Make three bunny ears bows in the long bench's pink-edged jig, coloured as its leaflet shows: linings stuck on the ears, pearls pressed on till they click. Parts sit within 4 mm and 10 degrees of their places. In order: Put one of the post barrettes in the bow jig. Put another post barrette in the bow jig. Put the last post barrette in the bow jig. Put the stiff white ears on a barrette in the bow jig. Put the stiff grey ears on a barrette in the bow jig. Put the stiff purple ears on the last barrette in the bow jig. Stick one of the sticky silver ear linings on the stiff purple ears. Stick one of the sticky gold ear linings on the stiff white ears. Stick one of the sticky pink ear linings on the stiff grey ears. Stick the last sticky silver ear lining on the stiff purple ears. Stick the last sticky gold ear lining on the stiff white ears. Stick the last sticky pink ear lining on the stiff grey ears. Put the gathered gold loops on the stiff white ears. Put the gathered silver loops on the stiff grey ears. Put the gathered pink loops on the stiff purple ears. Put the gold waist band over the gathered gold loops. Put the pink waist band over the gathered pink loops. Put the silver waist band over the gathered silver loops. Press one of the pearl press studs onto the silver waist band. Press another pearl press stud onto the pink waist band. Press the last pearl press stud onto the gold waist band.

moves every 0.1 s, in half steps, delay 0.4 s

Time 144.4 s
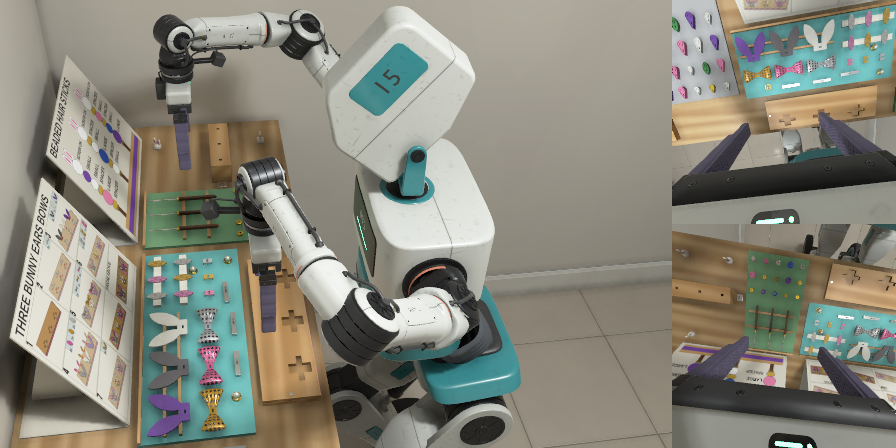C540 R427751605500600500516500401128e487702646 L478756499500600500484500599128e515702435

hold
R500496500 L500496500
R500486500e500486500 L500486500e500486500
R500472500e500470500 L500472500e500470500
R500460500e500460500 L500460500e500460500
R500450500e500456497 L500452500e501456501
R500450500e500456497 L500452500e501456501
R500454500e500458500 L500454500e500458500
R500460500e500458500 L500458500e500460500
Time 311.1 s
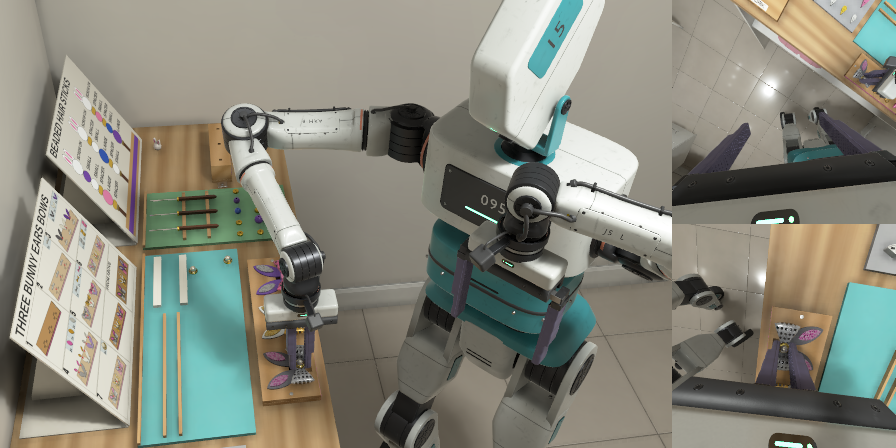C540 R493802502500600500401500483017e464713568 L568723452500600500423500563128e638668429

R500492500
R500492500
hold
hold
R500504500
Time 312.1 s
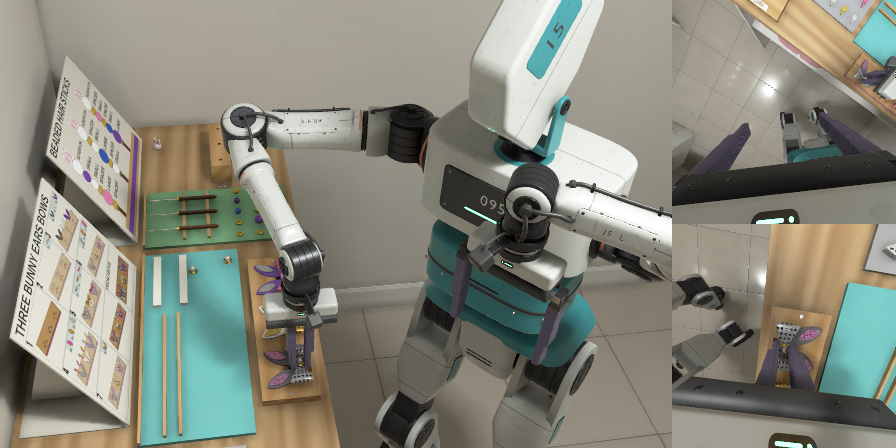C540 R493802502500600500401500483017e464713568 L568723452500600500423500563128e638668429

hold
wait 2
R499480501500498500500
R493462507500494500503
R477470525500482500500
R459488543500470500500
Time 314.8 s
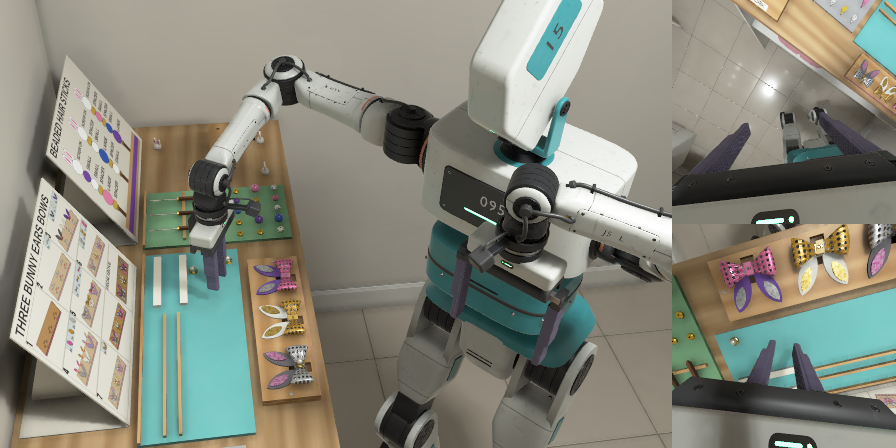C540 R445797555500600499484500401032e482714619 L568723452500600500423500563128e638668429

R465510536501476501500e503504500
R478516523501484501500
R489518512
R497514503
R500506500
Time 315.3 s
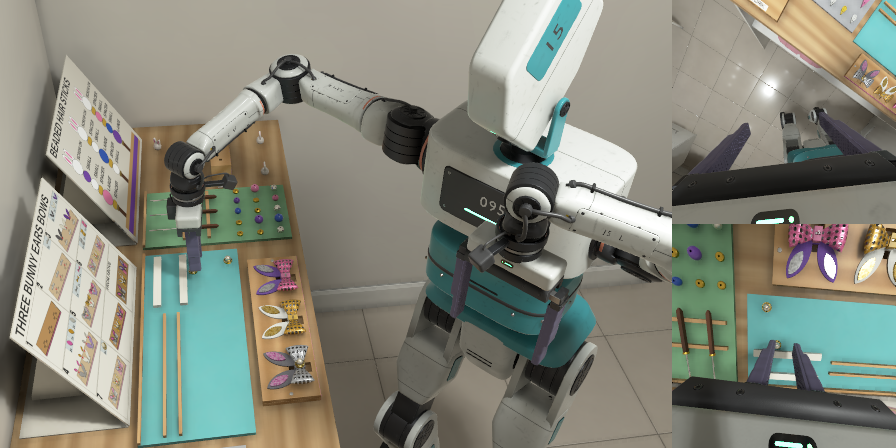C540 R434798567501600500512500401032e484715621 L568723452500600500423500563128e638668429

hold
hold
R501514499
R503528500
R501528501
R501522501
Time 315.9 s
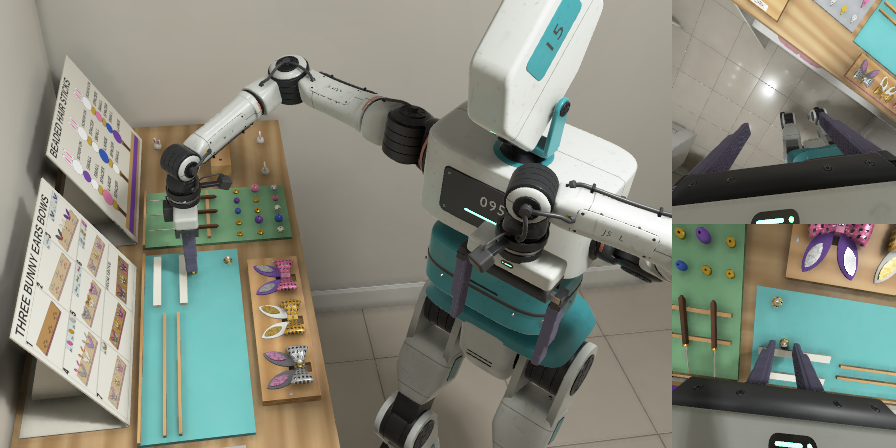C540 R432801569500600500517500401032e483715620 L568723452500600500423500563128e638668429

R500512500
R500504500
hold
R500500500500500500468
hold
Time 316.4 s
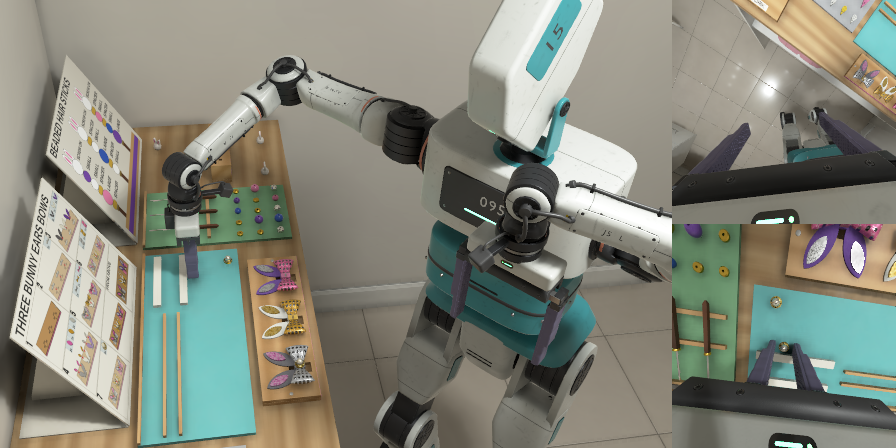C540 R432806569500600500517500401032e482715619 L568723452500600500423500563128e638668429

hold
hold
hold
hold
hold
hold
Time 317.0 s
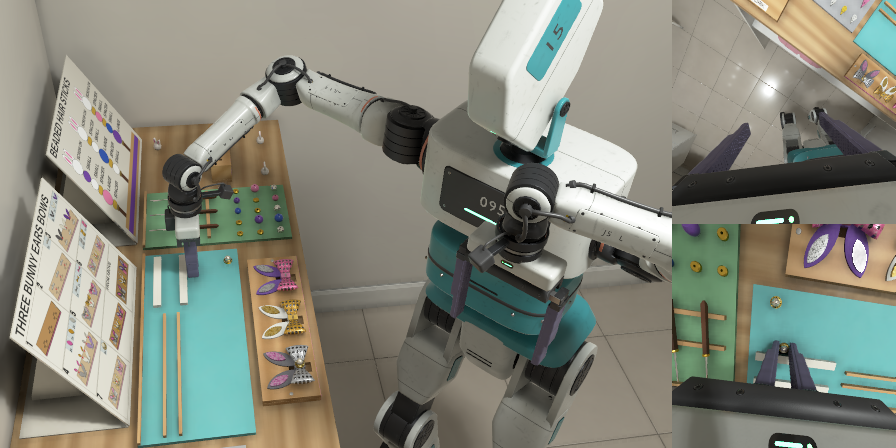C540 R432807569500600500516500401017e482715619 L568723452500600500423500563128e638668429

R500484500500502500500
R503466500500508500500
R508460500500520500500
R513462498500530500500
R524468498500534500500
R534476496500536500500
R540486496499536499500
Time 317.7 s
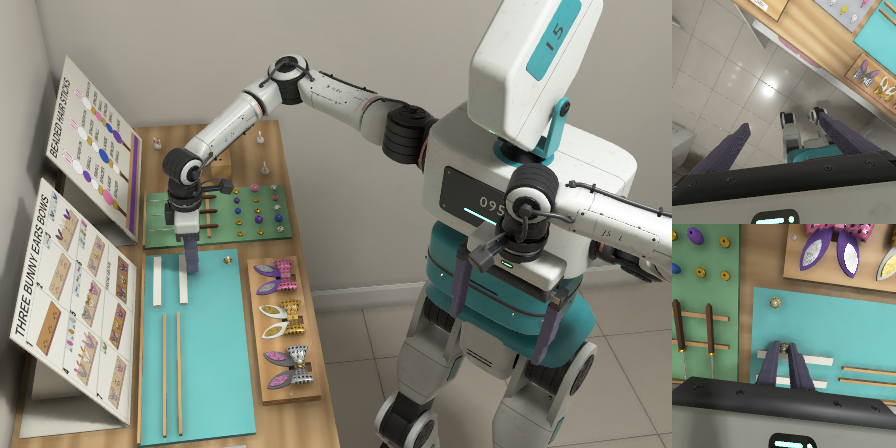C540 R433802569500600500512500401017e483715620 L568723452500600500423500563128e638668429

R542496496500534497500
R542500496501534499500
R542500496500534500500e519508515
R542500496499534499500e519512515
R544500495499536499500
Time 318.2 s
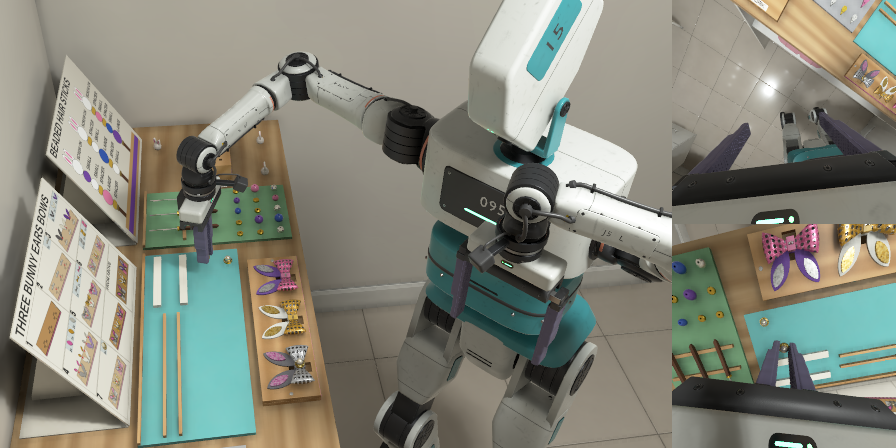C540 R441796568500600500479500402017e488715625 L568723452500600500423500563128e638668429

R544500495500536500500
R544500495500534500500
R542500496499534499500
R544500498500536497500
R542500496501536499500
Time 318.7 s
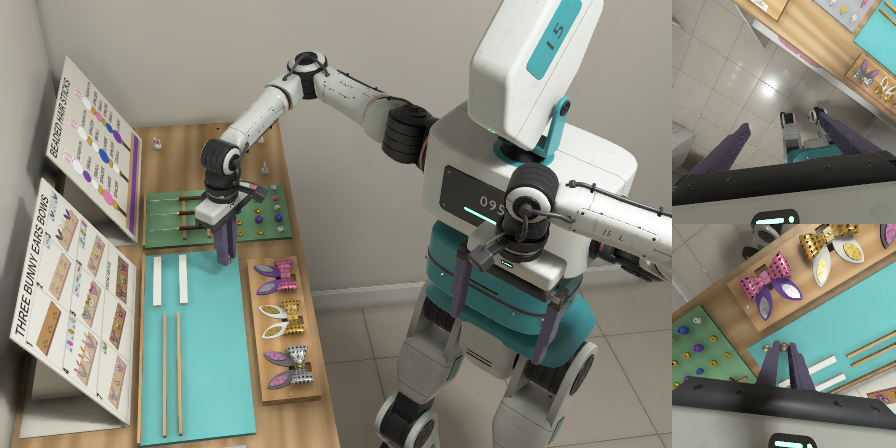C540 R453796567500600500447500415017e493717629 L568723452500600500423500563128e638668429

R542500496500534500500
R544500495500534500500
R544500495500534500500e513510507
R542500496499534499500
R542502496499536499500
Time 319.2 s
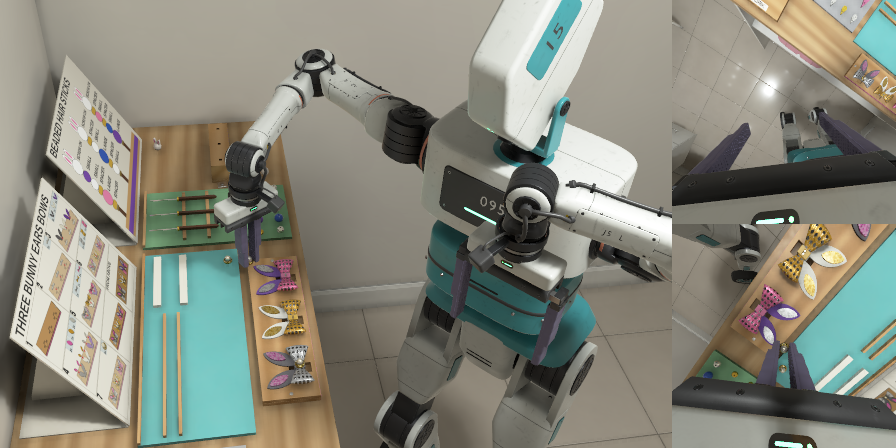C540 R465796566500600500422500437017e497717632 L568723452500600500423500563128e638668429

R544504498501536499500
R542504496501532499500
R534510496499526499500
R525516497499518499500
R513516498
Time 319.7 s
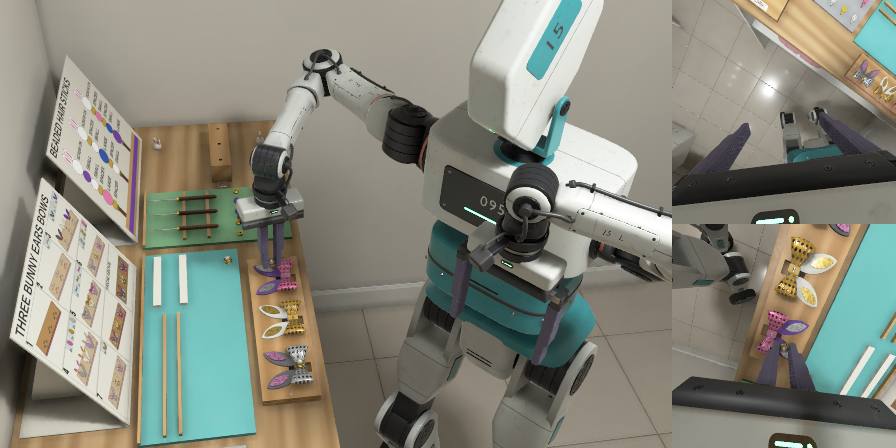C540 R476796565500600500406500466017e501718635 L568723452500600500423500563128e638668429

R503512500500502500500
R500506500
R500502500
hold
hold
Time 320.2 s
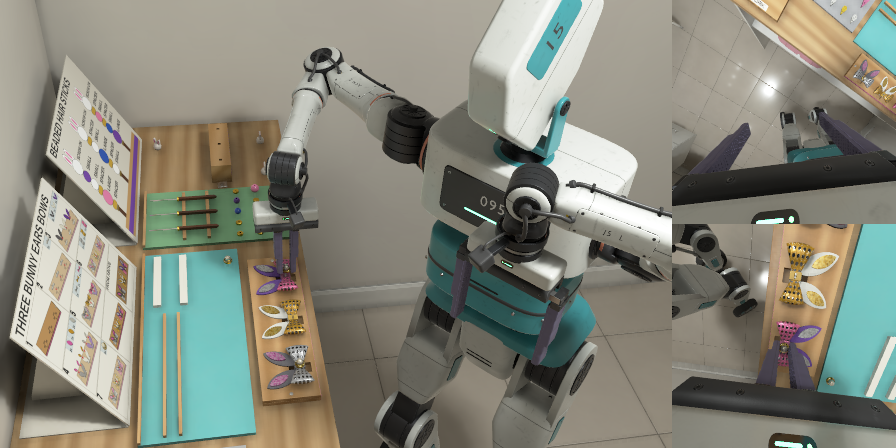C540 R483799564501600500401501483017e502718635 L568723452500600500423500563128e638668429

R500506500
R499510499
R499512499
R499512501
hold
R500502500
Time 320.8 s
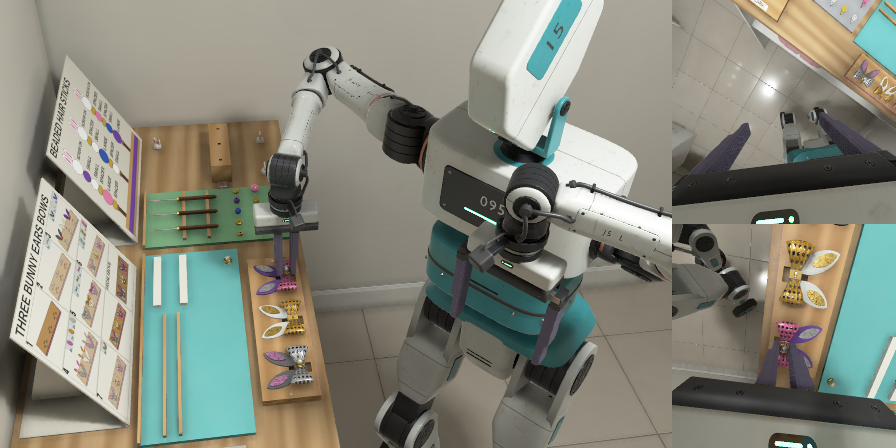C540 R483801564500600500401500483017e501717635 L568723452500600500423500563128e638668429

hold
hold
R500506500
R500512500e500508500
R501516501e500506500
R501520501500500500500
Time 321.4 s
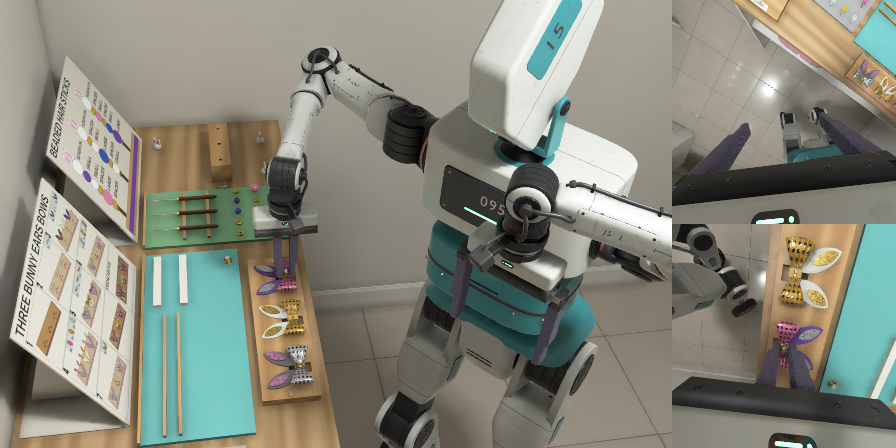C540 R483802564500600500401500483017e501717635 L568723452500600500423500563128e638668429

hold
hold
R501512501
R501504501
R501498501
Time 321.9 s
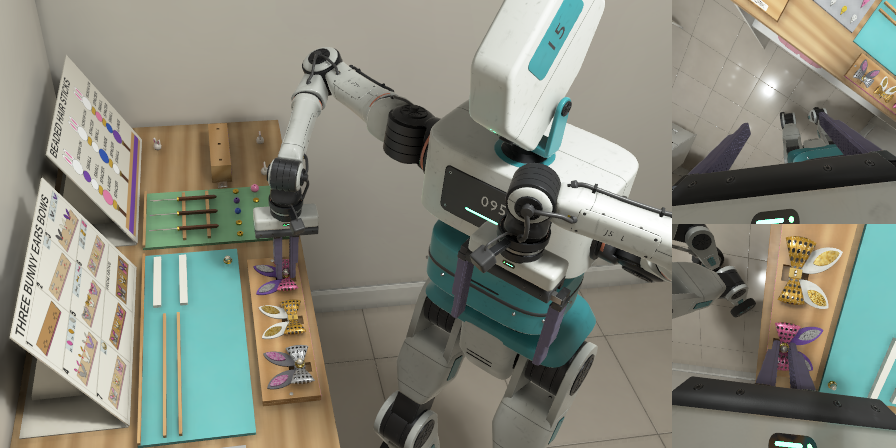C540 R483803564499600500401499483017e501718635 L568723452500600500423500563128e638668429

R501492501
R500492500
hold
hold
hold
